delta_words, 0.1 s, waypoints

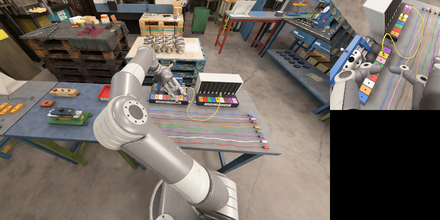R 59 484 603, 55 80 23, 34 4 -94, 16, tips 0 -20 157, 30 124 158, 0 19 160, -30 124 158. Base. Camera 677, 0 77 63, 100 0 0

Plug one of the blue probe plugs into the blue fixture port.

R left 29 up 27 near 11 tipnear 4 cw 4 tipleft 11 open 1t500500500i500500500m500500500r500501499 B500500500
